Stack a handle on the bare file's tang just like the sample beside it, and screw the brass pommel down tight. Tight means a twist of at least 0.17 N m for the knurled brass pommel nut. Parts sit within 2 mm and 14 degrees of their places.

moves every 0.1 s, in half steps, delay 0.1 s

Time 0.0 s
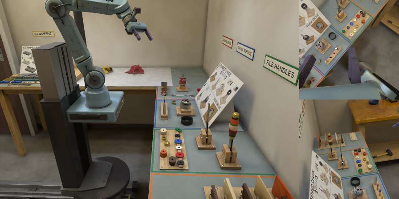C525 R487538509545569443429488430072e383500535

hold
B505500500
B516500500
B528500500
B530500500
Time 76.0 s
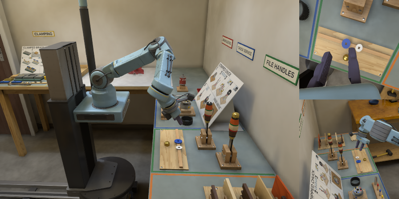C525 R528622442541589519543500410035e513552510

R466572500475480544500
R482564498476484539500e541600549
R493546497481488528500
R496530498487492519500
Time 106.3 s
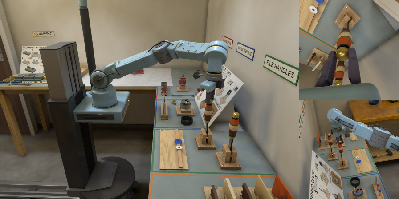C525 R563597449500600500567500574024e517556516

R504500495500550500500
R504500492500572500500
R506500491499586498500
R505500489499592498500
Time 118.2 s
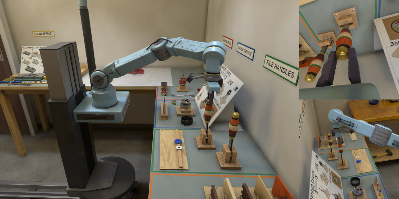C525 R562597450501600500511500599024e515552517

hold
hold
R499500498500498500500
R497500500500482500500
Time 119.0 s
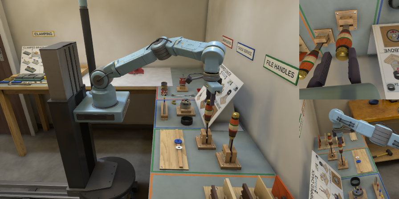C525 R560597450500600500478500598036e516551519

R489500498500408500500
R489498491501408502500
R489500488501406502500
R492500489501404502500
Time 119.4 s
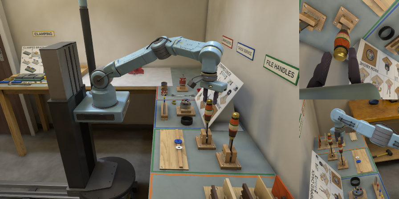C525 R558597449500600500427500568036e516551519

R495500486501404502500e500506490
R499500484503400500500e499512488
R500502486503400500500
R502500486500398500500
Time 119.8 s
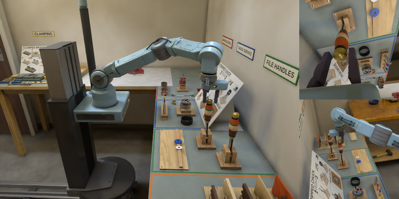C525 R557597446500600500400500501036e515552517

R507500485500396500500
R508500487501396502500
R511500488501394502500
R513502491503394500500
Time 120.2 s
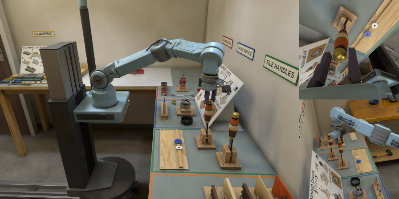C525 R558597443500600499428500431036e515553513

R515502494503392500500
R516500499501390502500
R516500501501392502500e502514489
R515500504501396502500
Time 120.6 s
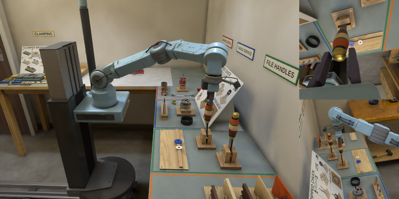C525 R561597442500600500501500400036e514555509

R515500507501396502500
R511500509501396502500
R510502510501400502500
R506502513501402502500
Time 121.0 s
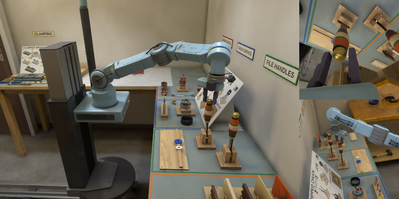C525 R564597443500600500578500437036e515557508

R503500515501404502500
R500498514503406500500
R498498511503416500500
R495500506500434500500e507502517
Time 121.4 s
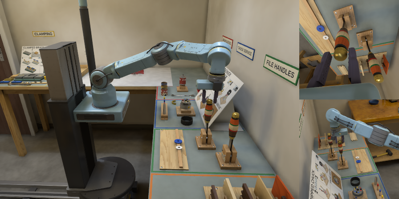C525 R565597446500600500600500496036e515556510

R496500505500456500480
R498500504500478500500
hold
R497500500
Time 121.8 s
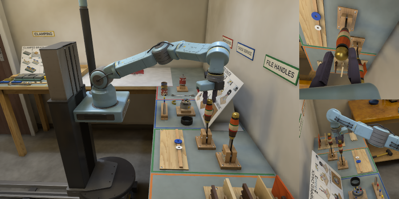C525 R564597447500600500595500531027e516556513

hold
hold
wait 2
R499500498500520500500
R499500496500544500500
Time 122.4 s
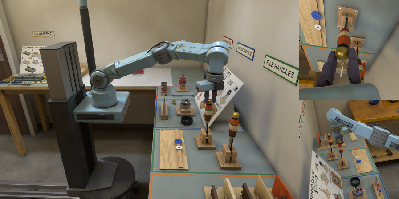C525 R564597447500600500595500531024e516556513

R500500493498568501500
R499500491498586501500
R498500490499596498500
R496500491499598498500
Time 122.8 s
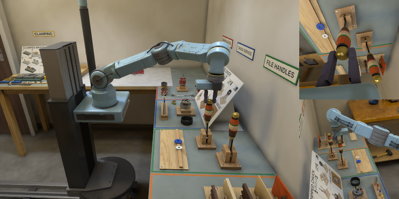C525 R564597446500600500599500484024e516556511

R494500492499598498500
R493500493499600498500
R493500493499602498500
R491500494499604498500
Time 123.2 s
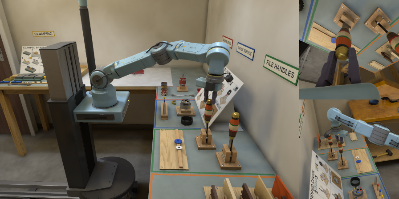C525 R563597444500600500562500421024e515555509

R491500497497604500500e503500508
R489500498497604500500
R490500500497604500500
R491500501496602498500
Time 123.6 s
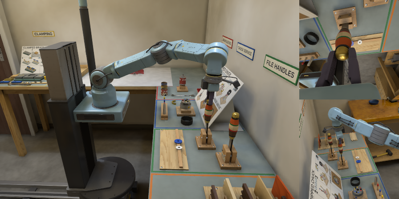C525 R560597444499600500489500401024e515555510

R491500504496602498500
R492500506497604500500
R493500507499604498500
R496500508499604498500
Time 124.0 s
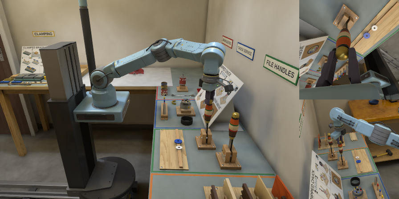C525 R558597445500600500423500437024e515553513

R499500508497602500500e505500514
R499500508497600500500
R500500507499600498500
R503500508499600498500
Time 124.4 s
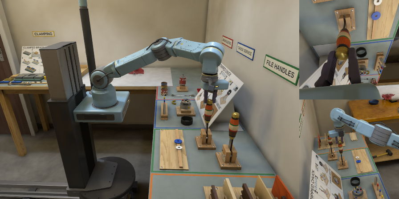C525 R558597447500600500400500508024e515552517

R505500507499598498500
R506500505498594501500
R507500507500582500500
R508500504499558498500
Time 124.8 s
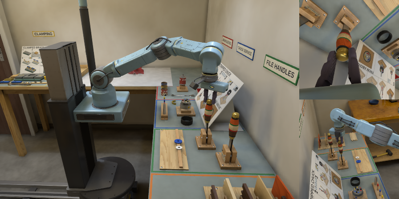C525 R559597449500600500431500572025e515551518

R507500503499540498500
R506500501500532500500e504508502
R504500499500532500500
R504500499500530500500
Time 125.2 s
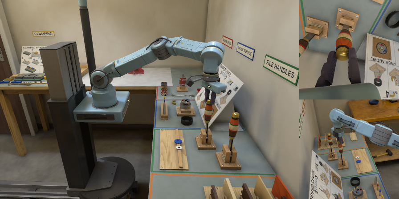C525 R560597449500600500461500592024e516551518

R504500499499530498500
R504500499499534498500
R504500499498540501500
R504500499500536500500
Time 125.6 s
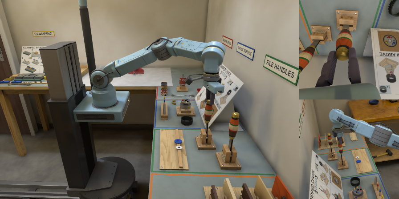C525 R560597450500600500484500599024e516552518

R503500498500520500500
hold
hold
R500500500499500498512
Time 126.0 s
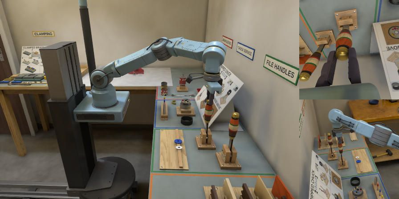C525 R561597450500600500500500600024e516552517

hold
hold
hold
hold
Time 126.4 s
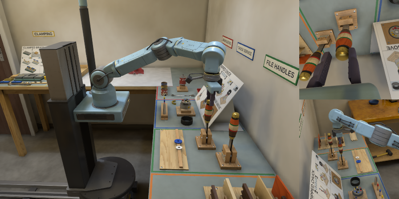C525 R561597450500600500500500600036e516552518

R497500500500486500500
R496500501501466502500
R492500503501442502500
R490500502500422500500
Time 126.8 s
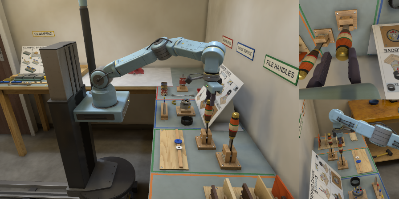C525 R560597450500600500483500599036e516551518

R487500499500412500500
R487500495501408502500e501502502
R489500491501408502500e500506497
R495500489501406502500e500506493
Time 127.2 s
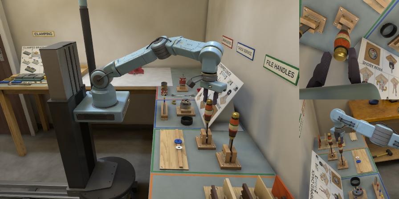C525 R558597449500600500432500573036e516551519

R498500487500404500500
R501500487502418499500
R501500492501442502479
R501500494501468502500
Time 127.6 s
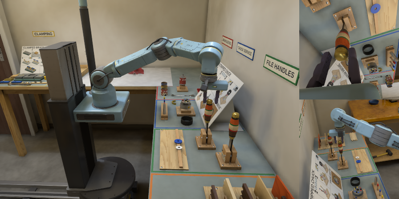C525 R557597447500600500401500515036e516552517

R503500500500488500500
R500500500
hold
hold
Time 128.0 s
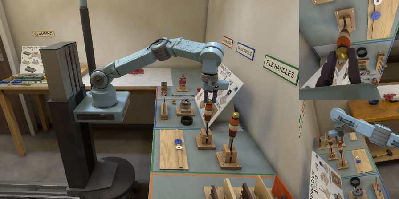C525 R558597446500600500400500500024e515552516

R498500501500520500500
R498500504500542500500
R500500507500568500500
R501500509500588500500
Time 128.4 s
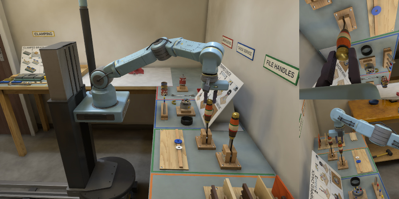C525 R558597447500600500402500521024e515552517

R504500509499596498500
R507500510497598500500
R507500507498582501500
R505500504500556500500
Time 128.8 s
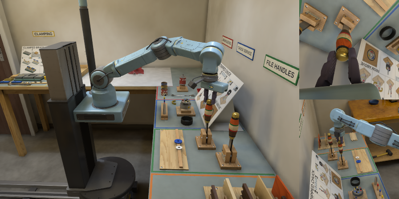C525 R559597449500600500439500579024e515551518

R501500502500538500500
R503500500499534498500
R504500502500532500500
R504500502500532500500e504508502
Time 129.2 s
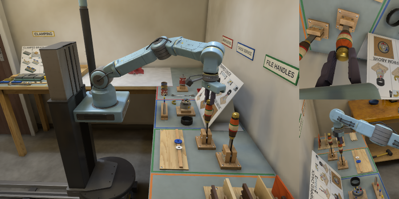C525 R560597449500600500465500594024e515551518

R503500500500530500500
R503500500500534500500
R506500501499540498500
R506500501497534500500
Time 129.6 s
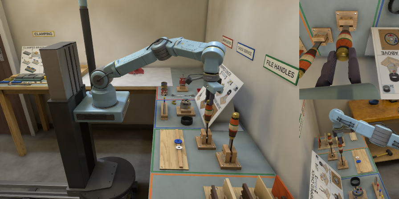C525 R560597450500600500489500599024e516552518

hold
R500500500500504500500
hold
R500500500500500500512
hold
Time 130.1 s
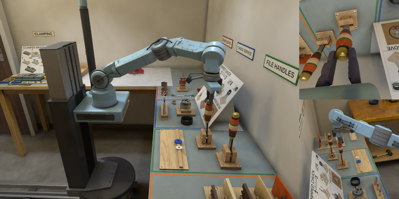C525 R561597450500600500501500600024e516552518

hold
hold
hold
R498500501500488500500
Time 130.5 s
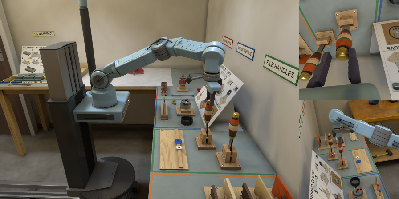C525 R561597450500600500501500600036e516552518

R497500502500470500500
R492498503501446502500
R490498502501424502500
R487500499503410500500
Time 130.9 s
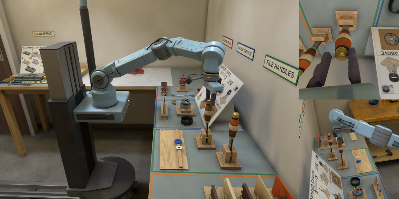C525 R560597450500600500478500598036e516551519

R489500495503406500500
R490500490500406500500e502504499
R494500487500406500500e502508496
R496502488501404502500
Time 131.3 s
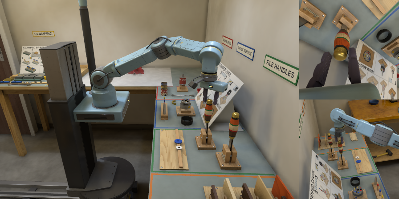C525 R558597449500600500421500562036e516551519

R499500488501418502500
R501500492500440500479
R503500498500464500500
R504500499
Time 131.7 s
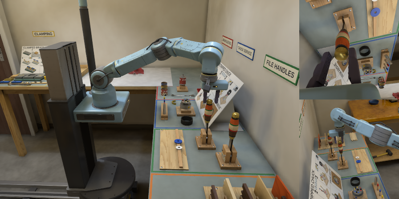C525 R557597447500600499400500506035e515552517

hold
R500500500
hold
hold
R500500503500520500500
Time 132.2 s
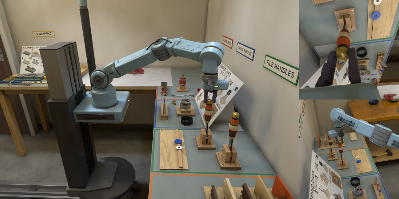C525 R558597447500600499400500500024e515552516

R501500504500542500500
R502500506499566498500
R503500508499586498500
R504500509499598498500
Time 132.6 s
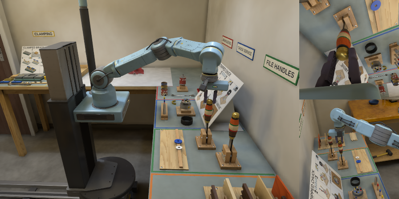C525 R558597448500600500407500537025e515551517

R507500507500600500500
R509500506500596500500
R508500504497596500500e506506501
R509500503497588500500e506508501
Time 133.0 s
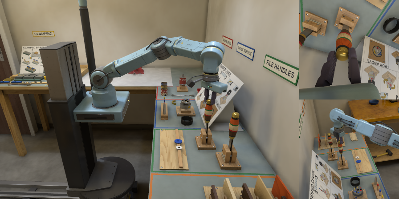C525 R560597449500600500463500593025e515551518

R508500501500570500500
R504500499500550500500
R503500498499526498500
R502500499
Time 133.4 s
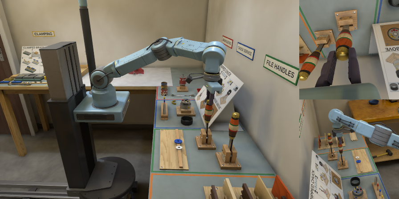C525 R561597450500600500499500600025e516552517

hold
hold
R500500500500500500512
hold
hold
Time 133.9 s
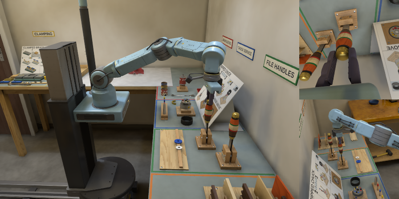C525 R561597450500600500501500600024e516552517

hold
R500500500500494500500
R498500501500478500500
R494500502500456500500
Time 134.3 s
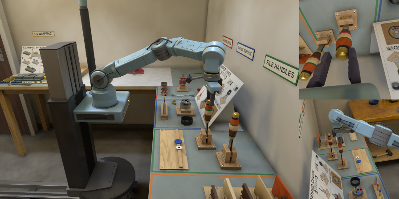C525 R561597450500600500499500600036e516552517

R490500502500434500500
R487500502501418502500
R488500496501412502500
R490500492501408502500e500502500
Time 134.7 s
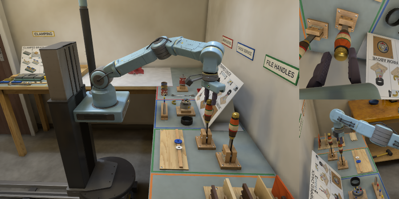C525 R559597450500600500455500589036e516551519

R490500490501406502500e502506496
R495500489501402502500e500506493
R498500487502408499500e499504488
R500500490502430499500
